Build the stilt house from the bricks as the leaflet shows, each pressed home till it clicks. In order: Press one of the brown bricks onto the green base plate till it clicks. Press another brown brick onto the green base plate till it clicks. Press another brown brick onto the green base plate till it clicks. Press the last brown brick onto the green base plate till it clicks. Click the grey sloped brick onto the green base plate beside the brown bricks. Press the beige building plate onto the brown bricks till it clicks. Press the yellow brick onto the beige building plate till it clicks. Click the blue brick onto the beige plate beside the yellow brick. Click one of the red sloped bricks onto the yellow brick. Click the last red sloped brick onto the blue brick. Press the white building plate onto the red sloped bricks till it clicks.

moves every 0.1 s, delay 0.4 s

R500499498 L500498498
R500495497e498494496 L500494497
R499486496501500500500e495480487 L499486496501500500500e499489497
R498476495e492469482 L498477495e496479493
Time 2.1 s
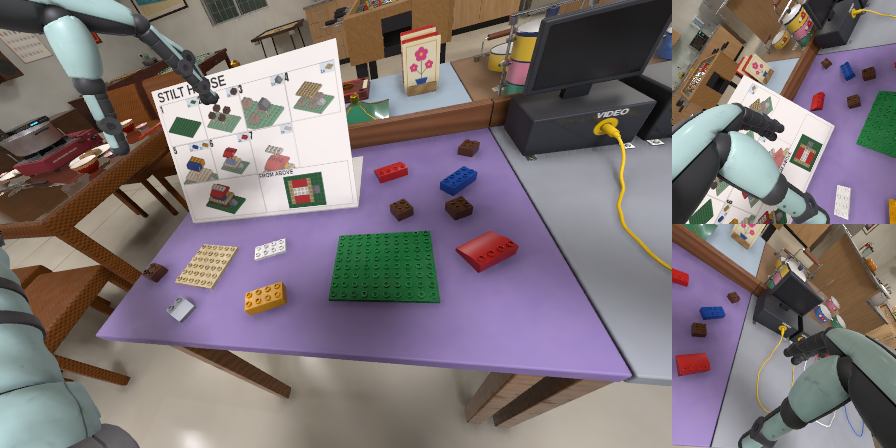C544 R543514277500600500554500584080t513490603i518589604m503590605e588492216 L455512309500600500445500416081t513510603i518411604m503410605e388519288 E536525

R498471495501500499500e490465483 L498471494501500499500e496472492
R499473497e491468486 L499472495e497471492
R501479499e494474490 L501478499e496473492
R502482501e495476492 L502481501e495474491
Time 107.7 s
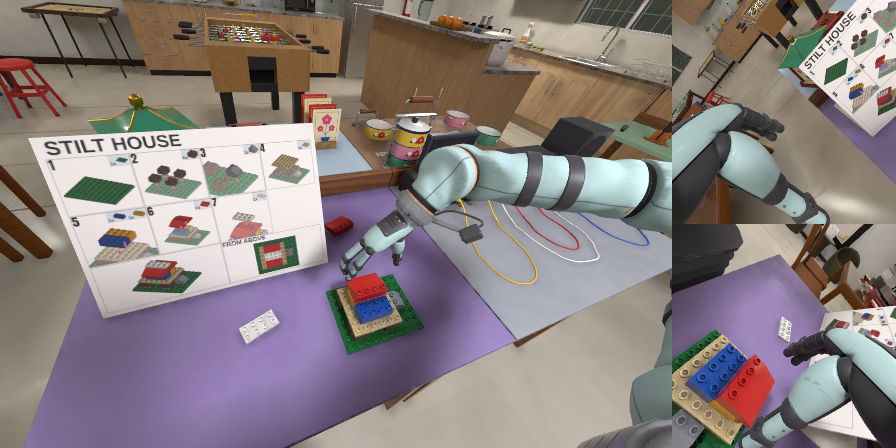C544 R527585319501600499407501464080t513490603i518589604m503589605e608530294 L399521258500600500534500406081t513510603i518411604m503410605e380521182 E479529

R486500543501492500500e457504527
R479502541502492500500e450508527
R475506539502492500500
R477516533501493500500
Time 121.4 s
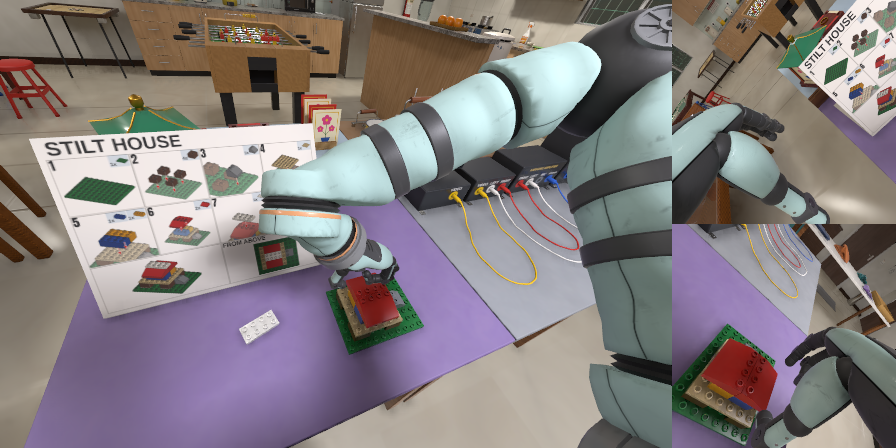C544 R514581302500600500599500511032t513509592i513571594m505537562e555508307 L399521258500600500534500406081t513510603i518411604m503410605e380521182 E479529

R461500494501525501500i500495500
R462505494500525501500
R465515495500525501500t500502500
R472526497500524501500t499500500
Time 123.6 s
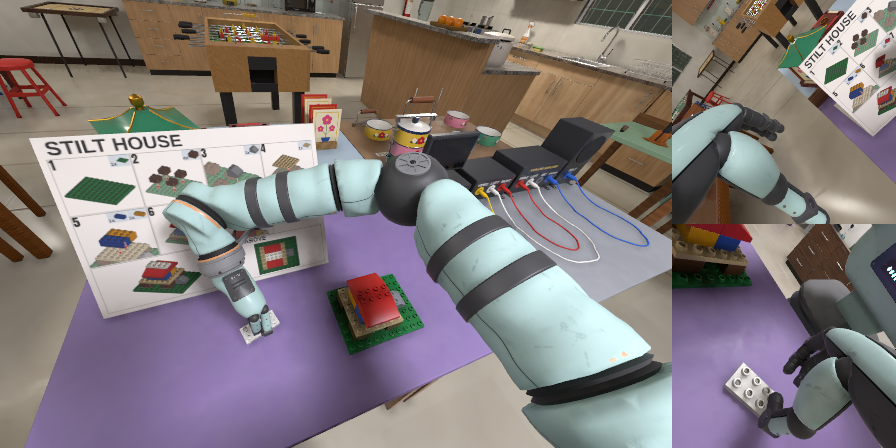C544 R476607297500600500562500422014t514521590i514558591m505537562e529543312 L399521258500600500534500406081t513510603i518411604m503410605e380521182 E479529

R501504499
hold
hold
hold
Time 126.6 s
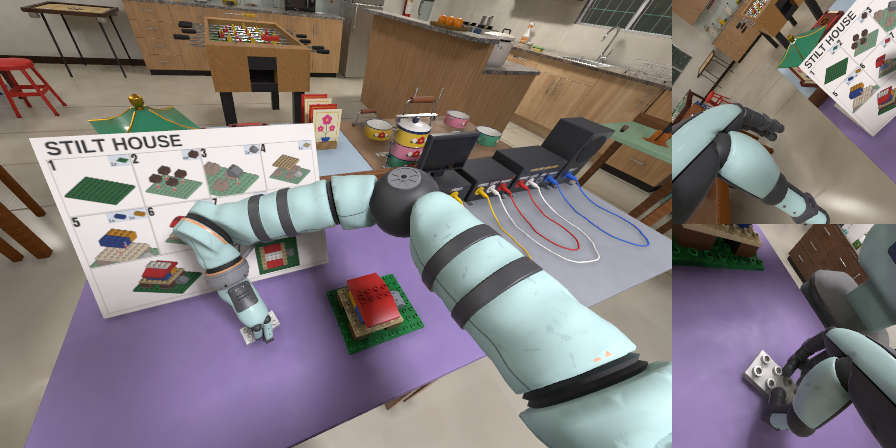C544 R476614297500600500561500421007t514526590i515554591m505537555e528547311 L399521258500600500534500406081t513510603i518411604m503410605e380521181 E479529

hold
R502500500
R502502500i500499500
R501502499t500502500
R501500499i500498500
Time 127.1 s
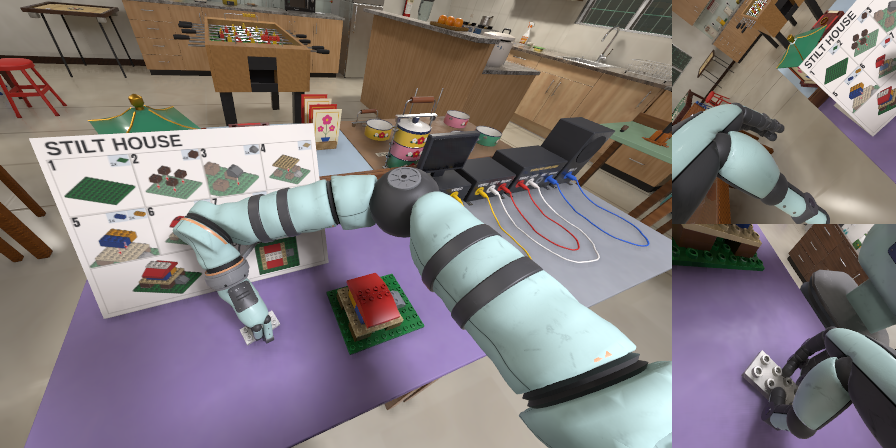C544 R476614297500600500561500421007t514526590i515554591m505537557e528547311 L399521258500600500534500406081t513510603i518411604m503410605e380521182 E479529

R501496499t500503499m500500499
R501490499i500497500
R501483499i500498499m500500498
R503478499500501500500t500501500i500499500m500500499
R506466500500503500500m500500501
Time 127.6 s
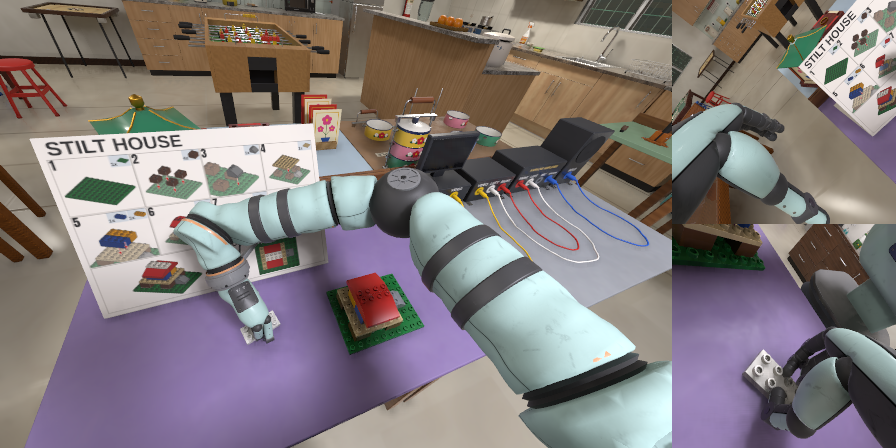C544 R476614297500600500562500421007t514526590i515553591m505537557e528547311 L399521258500600500534500406081t513510603i518411604m503410605e380521182 E479529

R510456501500505500500
R521457503500506500500t500502499i500498499
R532466505500507500500t501503499e536486508
R541480508499508500500i501497499m500500499
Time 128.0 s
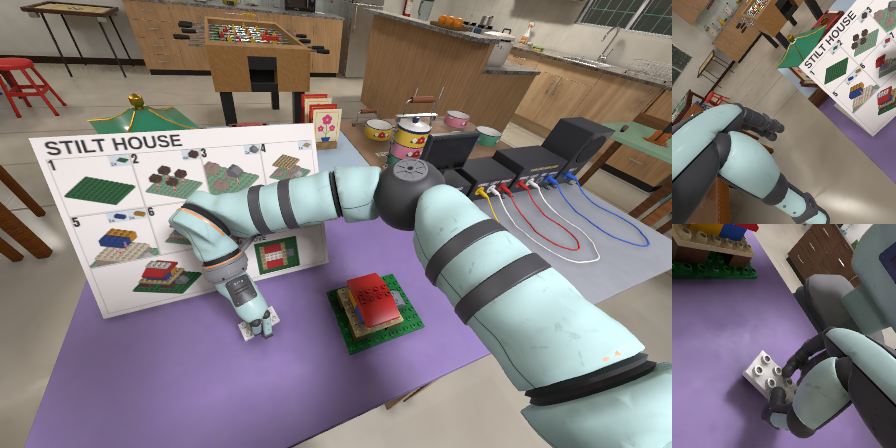C544 R477606297500600500561500420006t514526590i515553591m505537555e531541312 L399521257500600500534500406081t513510603i518411604m503410605e380521181 E479529

R548492509499508499500t501504499
R550497509499508499500i501496498m500500498
R550499508499508499500t500505498m500500498
R550500508500508499500
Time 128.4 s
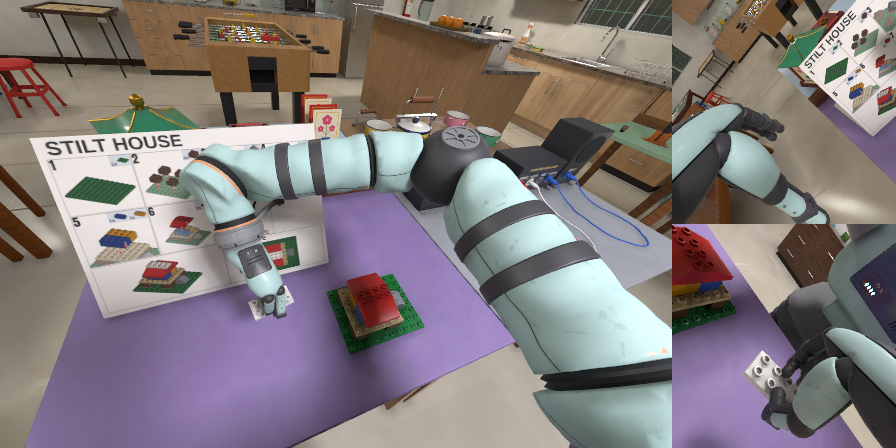C544 R487590299499600501552501415006t514526590i515553591m505537556e547534315 L399521257500600500534500406081t513510603i518411604m503410605e380521182 E479529

R549501508500507499500m500501498
R543502507499505499500
R533504506499503499500
R522506504500502499500
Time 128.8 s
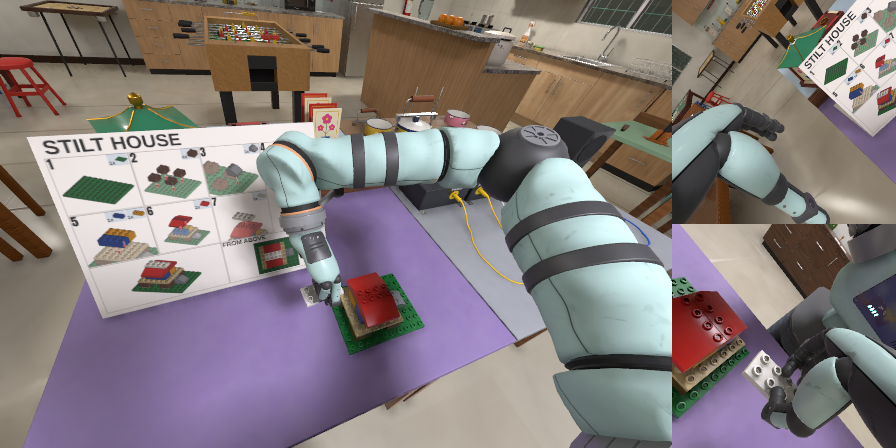C544 R508589303499600500541500409006t515527590i515553591m505537554e569532314 L399521257500600500534500406081t513510603i518411604m503410605e380521181 E479529

R512506502t500503499i500497499m500500501
R506504500
R502501499500500500500t500502499i500498499m500499502
Rm500499503
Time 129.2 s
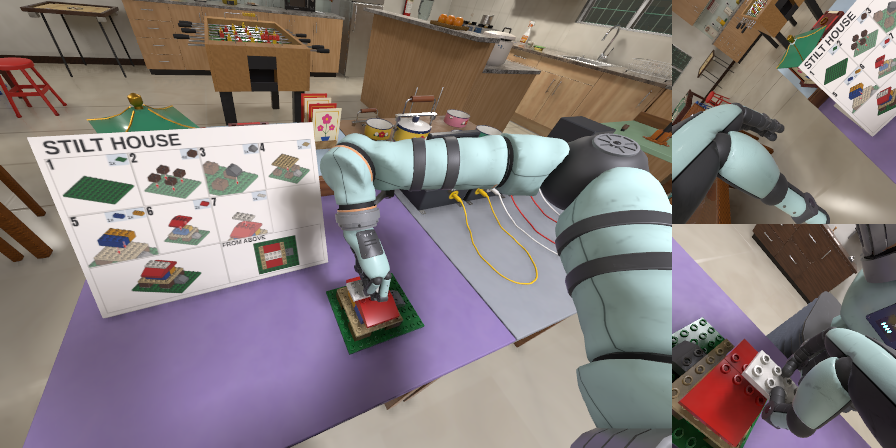C544 R524590306500600500535500406006t514527590i515553591m505538553e582532311 L399521257500600500534500406081t513510603i518411604m503410605e379521181 E479529

hold
hold
R500504500499499500500
R499509500498498500500
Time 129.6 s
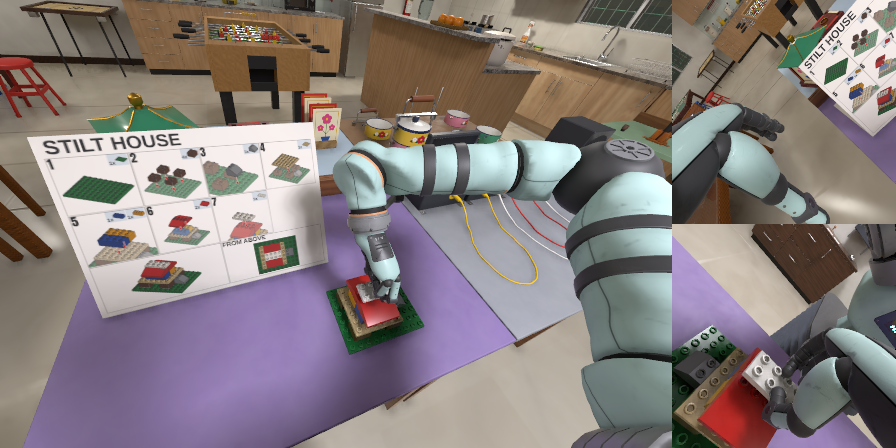C544 R527592307500600500534500406006t514527590i515553591m505537554e584533310 L399521257500600500534500406081t513510603i518411604m503410605e380521181 E479529

R500508500
R502503500
R501500501
R500501501t501503499
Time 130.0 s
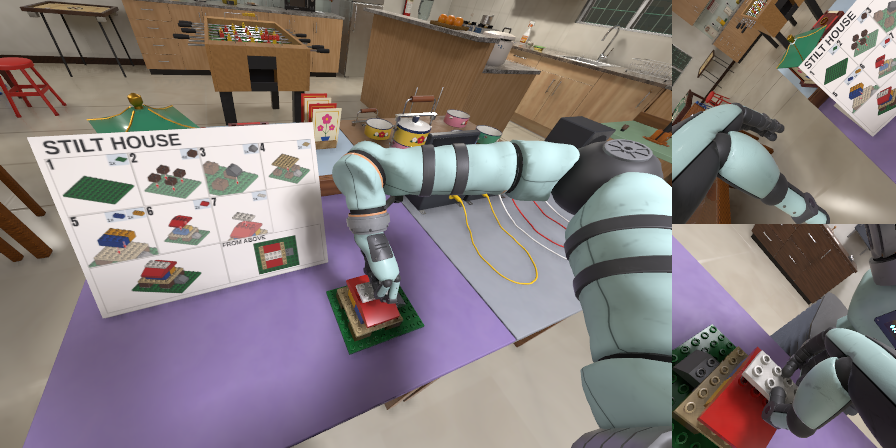C544 R526594307500600499535499406006t514527590i515553591m505537556e583534311 L399521257500600500534500406081t513510603i518411604m503410605e380521182 E479529

R499501499i501497499
Rt501504499i501496499m500500499
R501501498i501495499m500500498
R502501498t500505498
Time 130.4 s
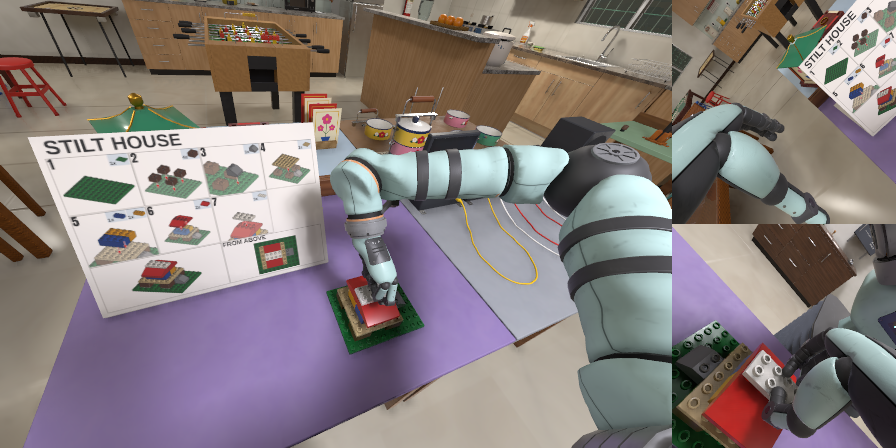C544 R526595307500600498536498407006t514527590i515553591m505537556e582534311 L399521257500600500534500406081t513510603i518411604m503410605e380521182 E479529

R503501499m500500498
R503502500m500501498
R502503500
R501505500t500504499i500497500m500501500
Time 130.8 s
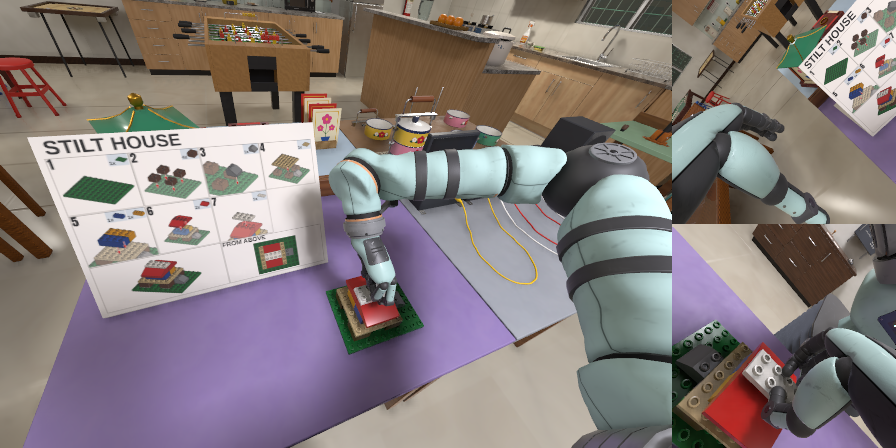C544 R526595307500600498536498407006t515526590i515553591m505537555e582534311 L399521257500600500534500406081t513510603i518411604m503410605e380521182 E479529

R501507500
R501509500i500497500m500499502
R501511500
R501512500
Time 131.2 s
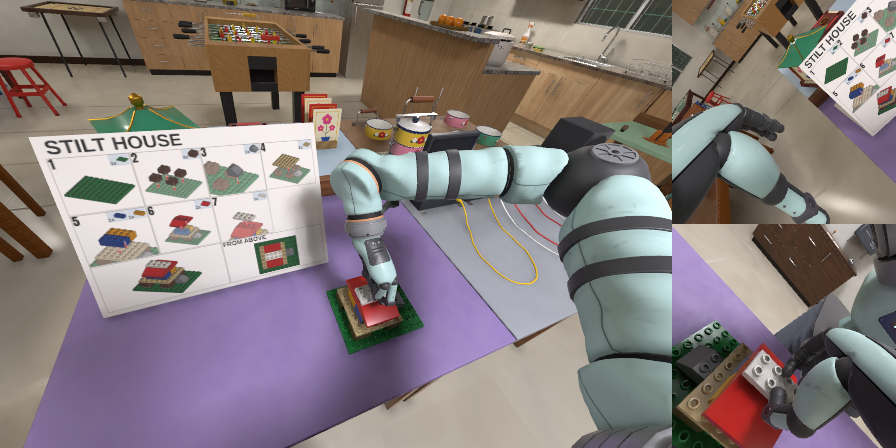C544 R526595307500600498536498407007t515526590i515553590m505538553e583535312 L399521257500600500534500406081t513510603i518411604m503410605e380521182 E479529

R501512500
hold
hold
R501504500
